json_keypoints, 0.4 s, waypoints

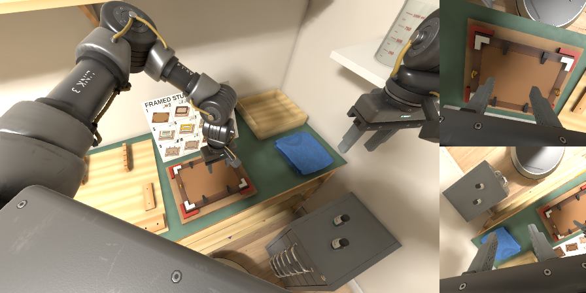R 450 -170 461, 0 0 -100, -42 91 0, 50. L 457 152 189, 1 0 -100, -69 72 0, 58. Base. Head 20 52. Camera 121 26 769, 58 21 -79, 34 -94 0
{"right": {"points": [450.7, -170.3, 581.5, 464.8, -202.3, 461.4, 435.4, -138.3, 461.5]}, "left": {"points": [456.2, 151.2, 309.1, 430.1, 179.6, 189.0, 483.8, 123.7, 189.2]}, "base": [0.0, 0.0, 0.000], "head": [0.348, 0.907]}

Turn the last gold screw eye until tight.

{"right": {"points": [450.6, -170.2, 581.5, 464.8, -202.3, 461.4, 435.3, -138.3, 461.5]}, "left": {"points": [439.3, 158.3, 323.0, 411.2, 187.9, 203.3, 466.9, 130.0, 202.8]}, "base": [0.0, 0.1, 0.000], "head": [0.347, 0.907]}
